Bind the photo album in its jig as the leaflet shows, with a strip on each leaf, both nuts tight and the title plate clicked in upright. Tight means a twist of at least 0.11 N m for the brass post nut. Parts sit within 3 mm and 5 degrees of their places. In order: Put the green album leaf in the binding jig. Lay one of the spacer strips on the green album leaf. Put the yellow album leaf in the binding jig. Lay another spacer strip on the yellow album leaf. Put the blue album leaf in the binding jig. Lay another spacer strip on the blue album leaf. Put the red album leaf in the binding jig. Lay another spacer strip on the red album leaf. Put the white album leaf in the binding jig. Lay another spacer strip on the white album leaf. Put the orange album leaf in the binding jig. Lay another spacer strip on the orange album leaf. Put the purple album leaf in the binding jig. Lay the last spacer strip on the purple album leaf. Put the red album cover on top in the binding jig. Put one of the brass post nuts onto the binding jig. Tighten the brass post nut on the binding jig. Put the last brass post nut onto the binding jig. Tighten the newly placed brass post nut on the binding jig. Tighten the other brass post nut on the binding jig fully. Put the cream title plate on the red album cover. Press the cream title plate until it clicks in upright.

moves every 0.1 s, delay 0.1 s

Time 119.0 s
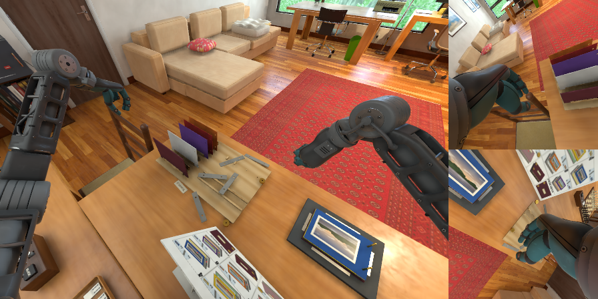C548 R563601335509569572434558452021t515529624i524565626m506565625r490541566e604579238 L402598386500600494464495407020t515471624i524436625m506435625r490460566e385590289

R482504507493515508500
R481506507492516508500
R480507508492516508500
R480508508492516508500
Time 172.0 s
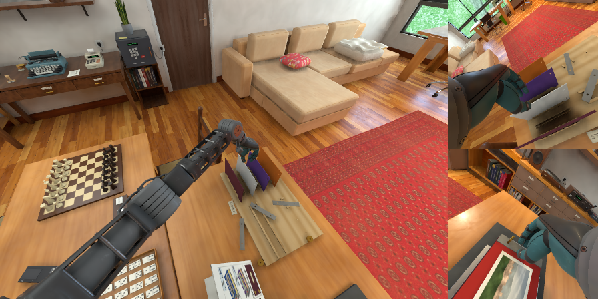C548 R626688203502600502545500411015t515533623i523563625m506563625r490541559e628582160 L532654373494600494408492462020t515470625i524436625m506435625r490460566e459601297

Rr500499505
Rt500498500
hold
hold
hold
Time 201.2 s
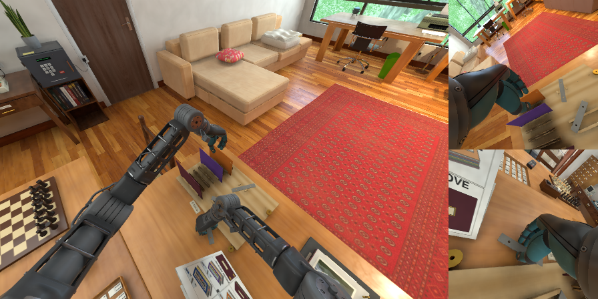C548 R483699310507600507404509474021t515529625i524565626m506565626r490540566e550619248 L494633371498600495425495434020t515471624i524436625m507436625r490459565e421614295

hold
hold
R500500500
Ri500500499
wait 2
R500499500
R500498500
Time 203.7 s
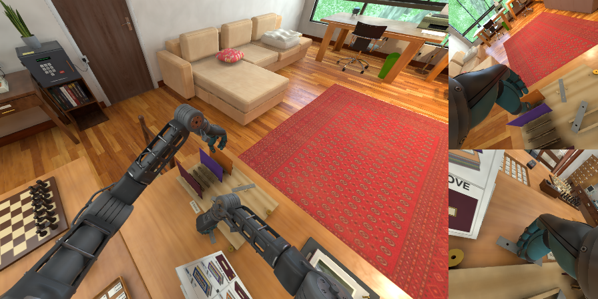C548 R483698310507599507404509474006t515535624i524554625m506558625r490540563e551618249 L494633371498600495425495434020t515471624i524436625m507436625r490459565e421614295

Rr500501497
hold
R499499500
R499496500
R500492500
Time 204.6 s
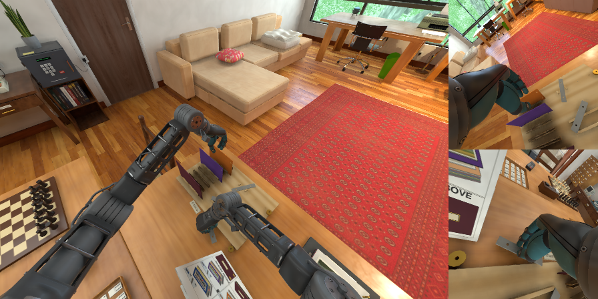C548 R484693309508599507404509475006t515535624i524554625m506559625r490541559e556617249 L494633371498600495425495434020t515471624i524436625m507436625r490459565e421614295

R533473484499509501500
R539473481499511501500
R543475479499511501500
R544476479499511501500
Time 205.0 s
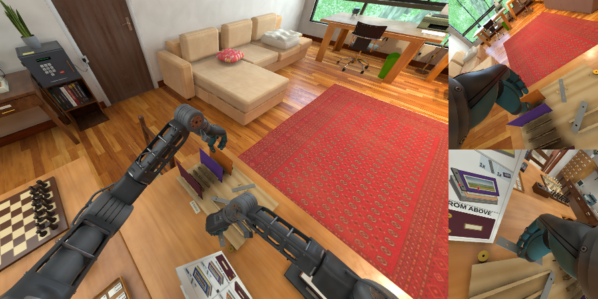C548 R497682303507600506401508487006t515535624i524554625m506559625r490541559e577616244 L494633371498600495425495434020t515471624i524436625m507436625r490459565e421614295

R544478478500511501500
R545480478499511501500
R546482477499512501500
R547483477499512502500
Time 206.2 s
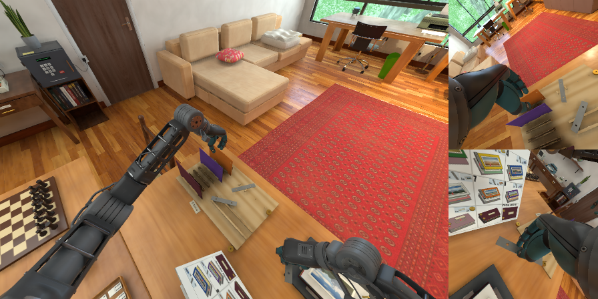C548 R555662274504600502407503536006t515535624i524554625m506559625r490541559e624599193 L494633371498600495425495434020t515471624i524436625m507436625r490459565e421614295

R550500476499511501500
R550502476499512500500
R550503475500512500500
R549505475500511501500
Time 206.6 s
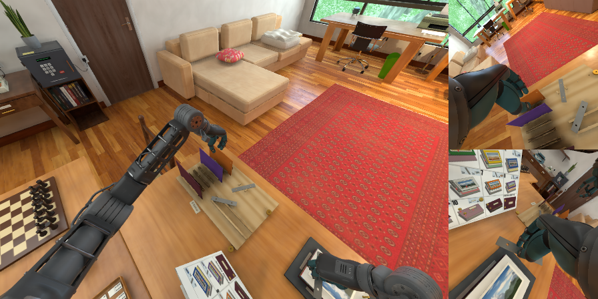C548 R576661264503600501414503551006t515535624i524554625m506559625r490541559e627588174 L494633371498600495425495434020t515471624i524436625m507436625r490459565e421614295

R549508475500511501500
R549510476499511501500
R545514477499511501500
R541517479499510500500
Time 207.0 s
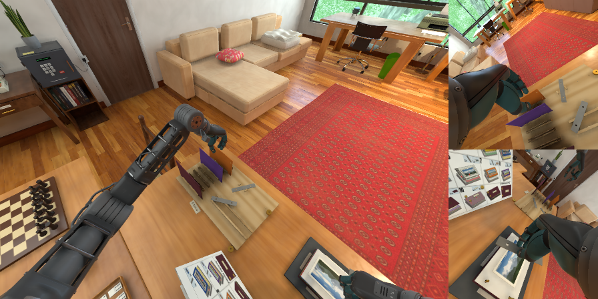C548 R596664253502600500423501564006t515535624i524554625m506559625r490541559e626577161 L494633371498600495425495434020t515471624i524436625m507436625r490459565e421614295

R532518484500508500500
R522517489500505500500
R512514494500503500500
R504511497
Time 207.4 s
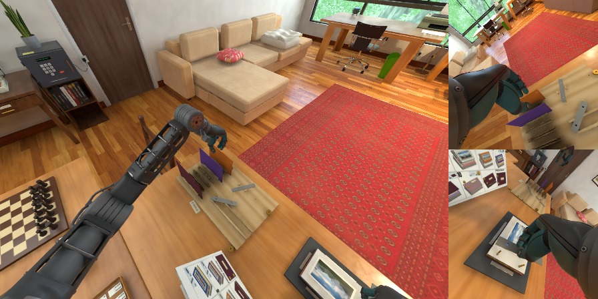C548 R610671247501600500431501573006t515535624i524554625m506559625r490541559e625574157 L494633371498600495425495434020t515471624i524436625m507436625r490459565e421614295

R501506499
hold
R500500501
hold
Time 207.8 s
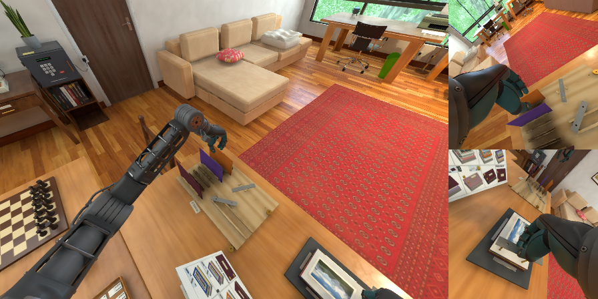C548 R612674246501600499432501574006t515535624i524554625m506559625r490541559e625575158 L494633371498600495425495434020t515471624i524436625m507436625r490459565e421614295

hold
hold
R500501500500501500500
R499503500500502501500
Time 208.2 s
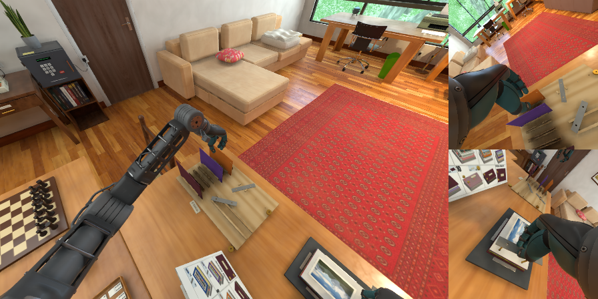C548 R611674246501600499432501574006t515535624i524554625m506559625r490541559e625575158 L494633371498600495425495434020t515471624i524436625m507436625r490459565e421614295

R498506500499503501500
R498508500499504501500
R498509500499503501500
R499509500499502501500
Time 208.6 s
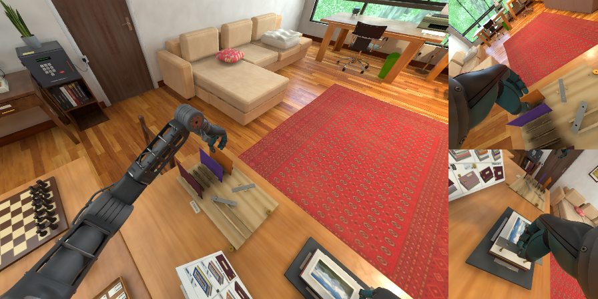C548 R611677246500600498436501577006t515535624i524554625m506559625r490541559e625576158 L494633371498600495425495434020t515471624i524436625m507436625r490459565e421614295

R499507500
R500504500500501500500
R500502500
hold
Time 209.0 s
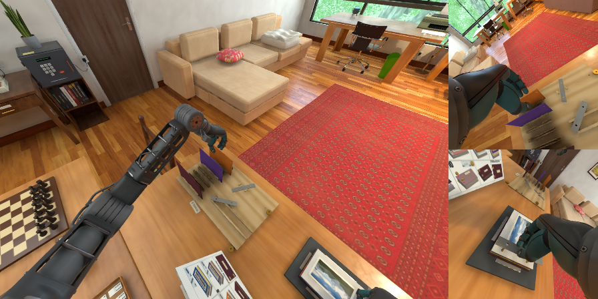C548 R610679246499600498437501578006t515535624i524554625m506559625r490541559e625578159 L494633371498600495425495434020t515471624i524436625m507436625r490459565e421614295

hold
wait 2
R500501499
R501502499
R501503499
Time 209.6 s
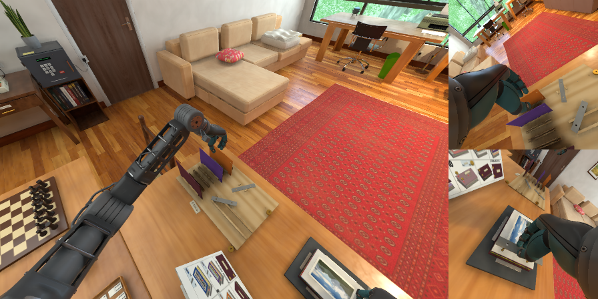C548 R610679246499600498437501578006t515535624i524554625m506559625r490541559e625578159 L494633371498600495425495434020t515471624i524436625m507436625r490459565e421614295

R501503500500501500500
R500504500
R500505500
R500506500
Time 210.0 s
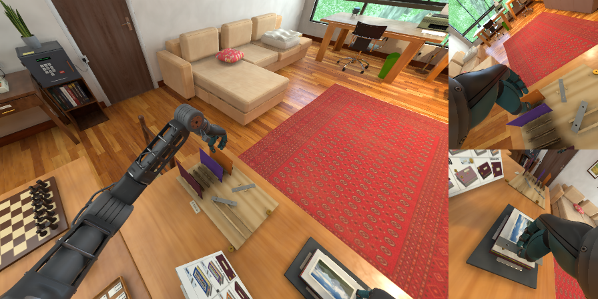C548 R611681246499600498438501578006t515535624i524554625m506559625r490541559e626578160 L494633371498600495425495434020t515471624i524436625m507436625r490459565e421614295

R500505500
R500503500
hold
hold
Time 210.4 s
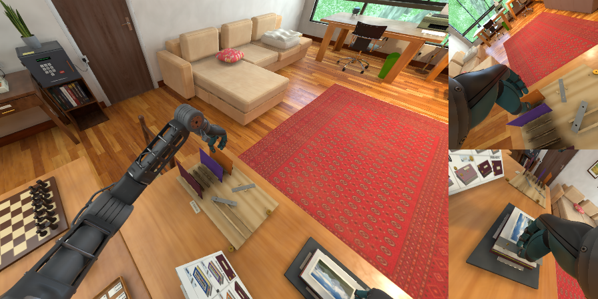C548 R611683246499600498438501578006t515535624i524554625m506559625r490541559e626579160 L494633371498600495425495434020t515471624i524436625m507436625r490459565e421614295

R500500500
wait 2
R500502500
R500504500
R500506500
R499508500
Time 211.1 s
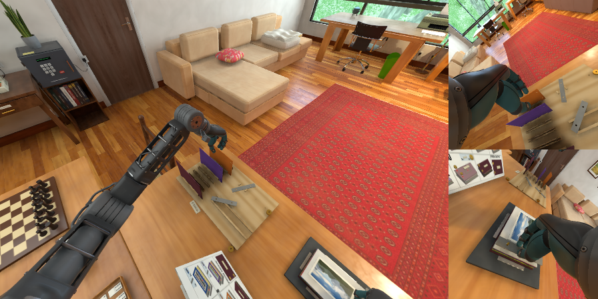C548 R611684246499600498438501578006t515535624i524554625m506559625r490541559e626580161 L494633371498600495425495434020t515471624i524436625m507436625r490459565e421614295

R499508500
R500507500
R500505500
R500503500r500501499
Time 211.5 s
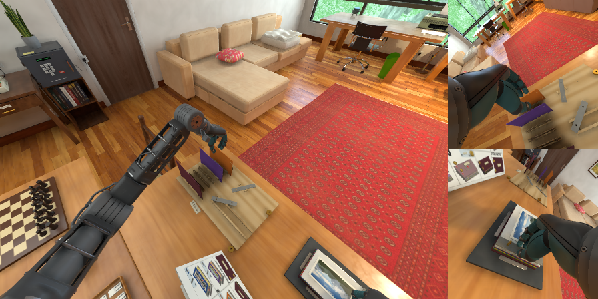C548 R611687246499600498438501578006t515535624i524554625m506559625r490541559e626582162 L494633371498600495425495434020t515471624i524436625m507436625r490459565e421614295

Rt501502499i500501499m500500499r500500501
Rt501498500i500506500m500503500r500499504
Rt500495500i501509500m500505500r500499506
Rt500494501i500508501m500505501r500499506
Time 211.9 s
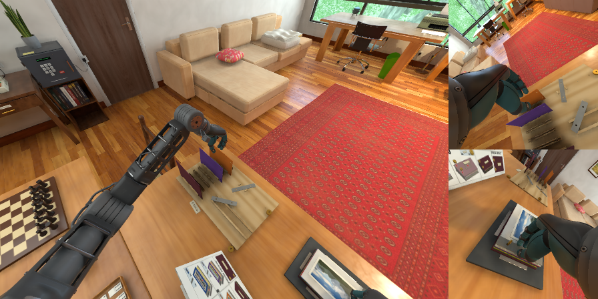C548 R611687246499600498438501578009t515535624i524557625m506560624r490541561e626582162 L494633371498600495425495434020t515471624i524436625m507436625r490459565e421614295

Rm500503501
hold
R500498500
R500496500
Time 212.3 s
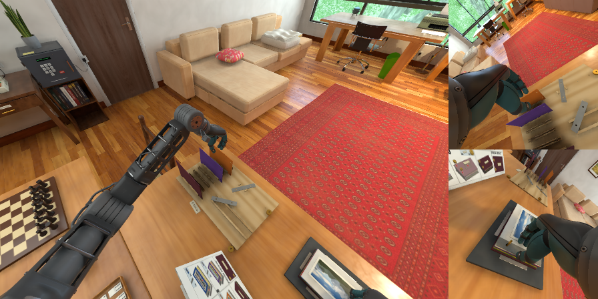C548 R611687246499600498438501578019t515530625i524563626m506564626r490540566e626582162 L494633371498600495425495434020t515471624i524436625m507436625r490459565e421614295

R501489500
R501482500
R500475500
R500472500
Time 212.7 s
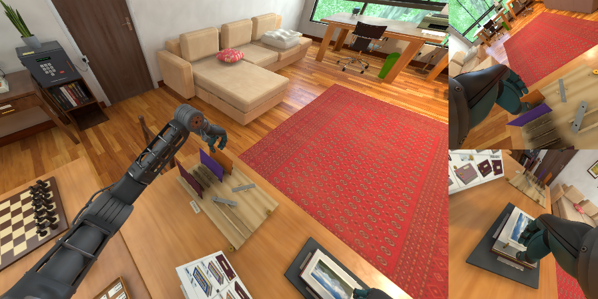C548 R611682246499600498438501578019t515530625i524563626m506564626r490540566e626579160 L494633371498600495425495434020t515471624i524436625m507436625r490459565e421614295

R500477500
R500485500
R500493500
hold
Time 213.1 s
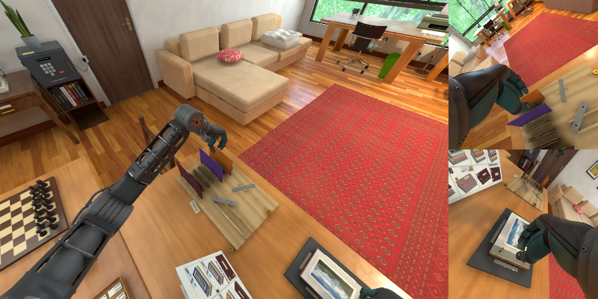C548 R611673246499600498438501578019t515530625i524563626m506564626r490540566e625574157 L494633371498600495425495434020t515471624i524436625m507436625r490459565e421614295

hold
hold
B500500496
B500500483
B500500466
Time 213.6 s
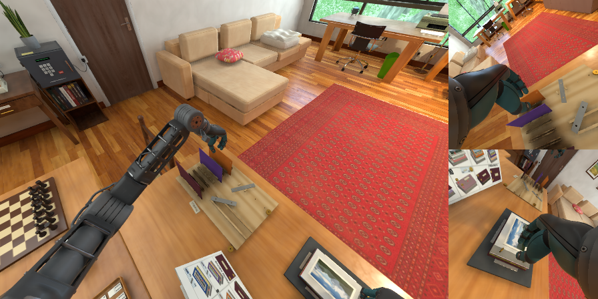C548 R611673245499600498438501579019t515530625i524563626m506564626r490540566e625574157 L495633371498600495425495434020t515471624i524436625m507436625r490459565e421614295

B500500449
B500500438
B500500434
B500500436
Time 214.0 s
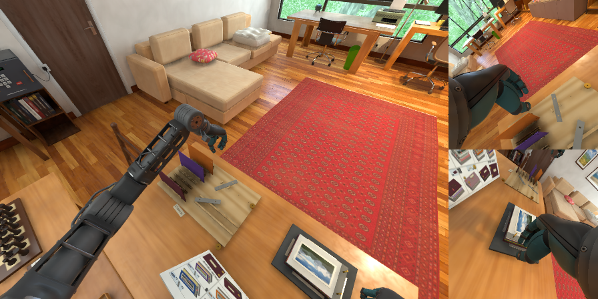C549 R611678245499600498440501580019t515530625i524563626m506564626r490540566e624579159 L497638373498600494424495435020t515471624i524436625m507436625r490459565e419620297

R499500500 B500500443
B500500456
B500500473
hold
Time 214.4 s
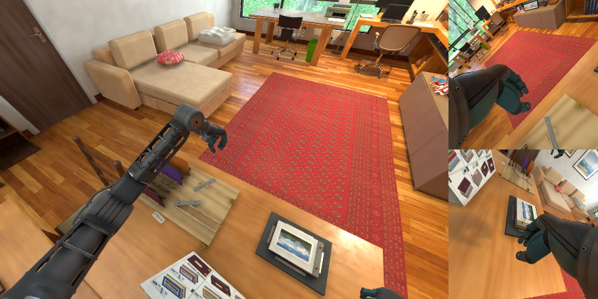C548 R613675243499600498438501579019t515530625i524563626m506564626r490540566e627576156 L497635369498600494425495434020t515471624i524436625m507436625r490459565e422616293

hold
hold
hold
hold
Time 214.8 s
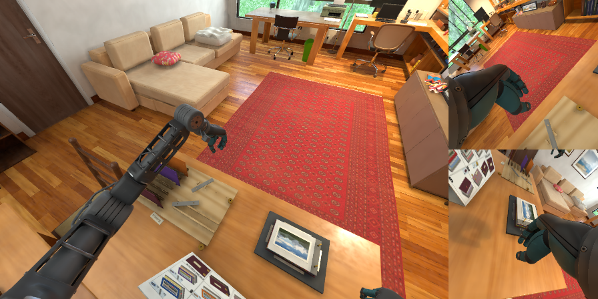C548 R612675245499600498437501578019t515530625i524563626m506564626r490540566e627576156 L495635370498600495426495433020t515471624i524436625m507436625r490459565e422617293

L495502502500499500500
L488504504500498500500
L476508508500497500500
L466511511500496500500
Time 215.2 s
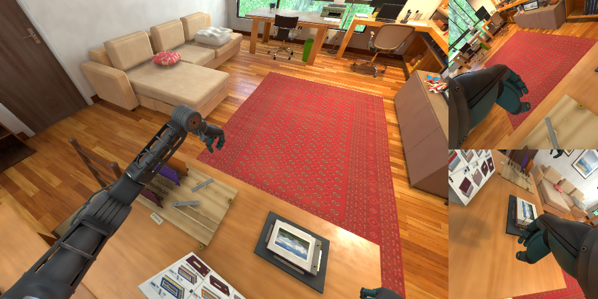C548 R612675245499600498437501578019t515530625i524563626m506564626r490540566e627576156 L491636371498600495427495432020t515471624i524436625m507436625r490459565e421617293

L457515515500494500500
L452517517500493500500
L449518518500493500500
L449517518500493500500
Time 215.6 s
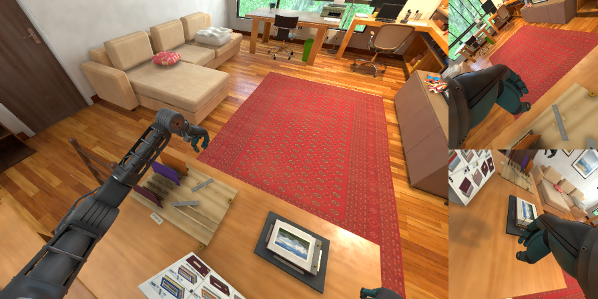C548 R612675245499600498437501578019t515530625i524563626m506564626r490540566e627576156 L473643377499600494433495426020t515471624i524436625m507436625r490459565e412618290

L449517518500492500500
L449517517500492501500
L448517517500493501500
L450517517501493500500
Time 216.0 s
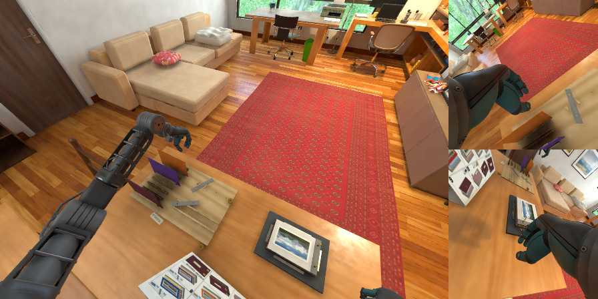C548 R612675245499600498437501578019t515530625i524563626m506564626r490540566e627576156 L452650384499600494442494419020t515471624i524436625m507436625r490459565e405617287

L454516517501493500500
L461514514500494500500
L472509510500496500500
L483505506
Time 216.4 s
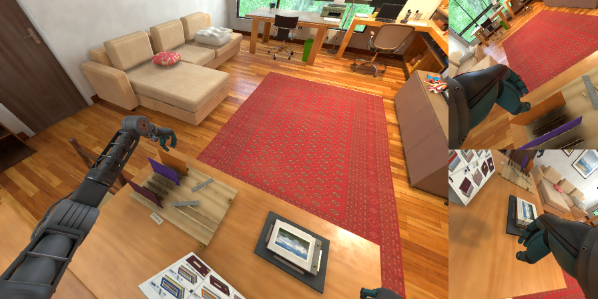C548 R612675245499600498437501578019t515530625i524563626m506564626r490540566e627576156 L434656391500600494449495414020t515471624i524436625m507436625r490459565e401616287

L492503502500499501500
hold
hold
hold
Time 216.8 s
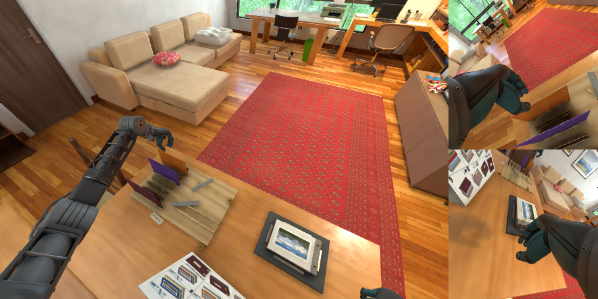C548 R612675245499600498437501578019t515530625i524563626m506564626r490540566e627576156 L431658392500600494450494413020t515471624i524436625m507436625r490459565e401615287

L500504500
L500508500
L500515499
L499521498
L498524498
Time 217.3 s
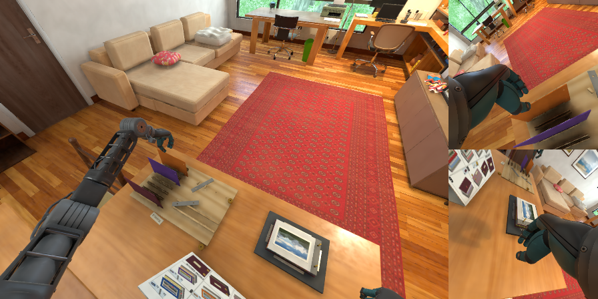C548 R612675245499600498437501578019t515530625i524563626m506564626r490540566e627576156 L431661392500600494450494413020t515471624i524436625m507436625r490459565e401616287

L499521499501499500500
L499518499
L500515499t500496500i500505500m499504500
L500510499
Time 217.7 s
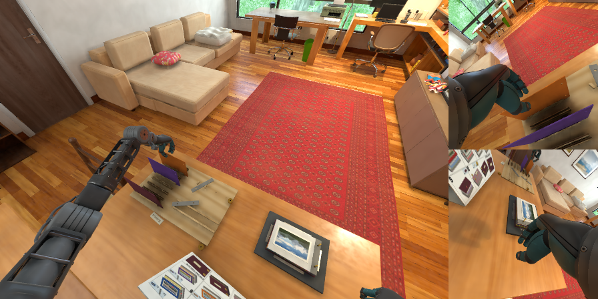C548 R612675245499600498437501578019t515530625i524563626m506564626r490540566e627576156 L430670391500600494451495413020t515471624i524436625m507436625r490459565e402619285

L500506500t500496500i500505500m500504500
L500503500t500496500i500505500m500504500
L500501500t500496500i500505500m500504500
Lt500496500i500505500m500504500
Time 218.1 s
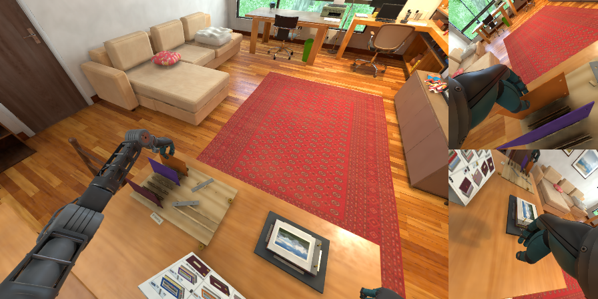C548 R612675245499600498437501578019t515530625i524563626m506564626r490540566e627576156 L430673391500600494451495413010t515466624i524442626m506441625r490459565e403619285

Lt500496500i500506500m500505500
Lt500496500m500505500
Lt499496500m500505500
Lt500497499i499503499m500500499
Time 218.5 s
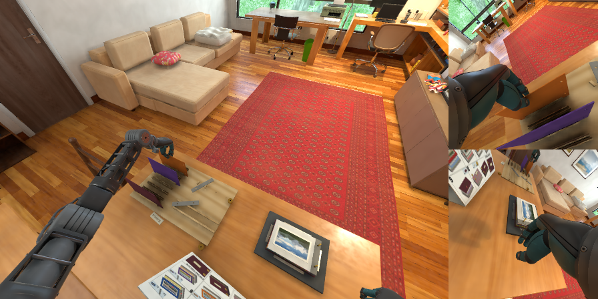C548 R612675245499600498437501578019t515530625i524563626m506564626r490540566e627576156 L430673391500600494451495413000t516462625i524447626m506446625r490459565e403619285

Lt501490496i498506497m500502497r500500498
R500499500t500499500i500502500m500501500 Lt502484493i498508496m499505496r500500497
R498495501501499500500 L500498500t502484493i498509496m499506497
R495489503503497499500 L500494501r500500497
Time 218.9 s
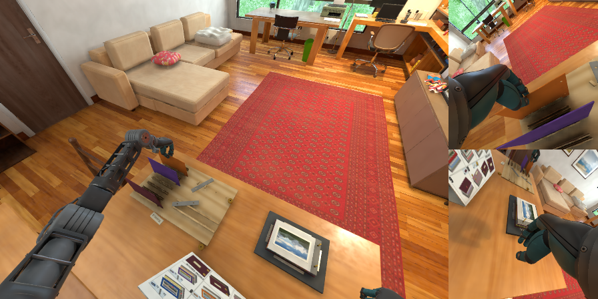C548 R612675245499600498437501578020t515529625i524564626m506565626r490540566e627576156 L430673391500600494451495413000t515460624i524448625m506447624r490459563e403619285

R491479505506493498500 L500486501r500500497
R488468508508490497500 L500479501
R484459510510488497500 L500469502r500500497
R482454511511486497500 L501461503
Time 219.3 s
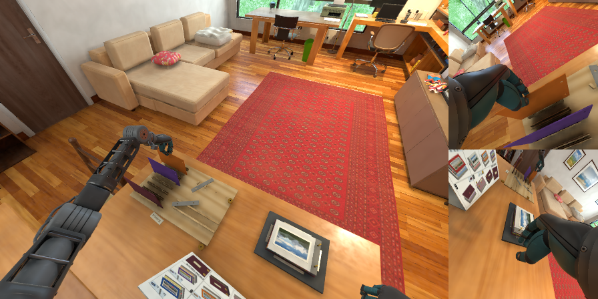C548 R608665248502600507429496570021t515529625i524565626m506565626r490540566e626572154 L430667391500600494451495413000t515460623i524449625m506448624r490459560e402618285

R480452512512485497500 L501454503
R479452513513485497500 L501452502r500499498
R478454513513486497500 L504452499500501499500
R477455514512486497500 L508455494500502498500
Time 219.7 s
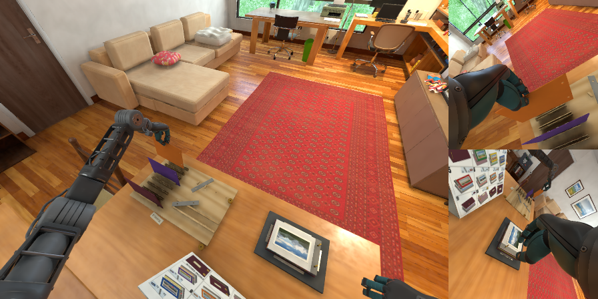C548 R599645253503597526416489552021t515529625i524565626m506565626r490540566e624566149 L431647392500600495451495413000t515460623i524449625m506447624r490459557e400613287

R476456515512485497500 L516462486501503497500r500499499
R475456516512485496500 L524467479502504495500
R474457517512485496500 L530472471503505494500e487506489
R473459518513485497500 L534475467503506493500
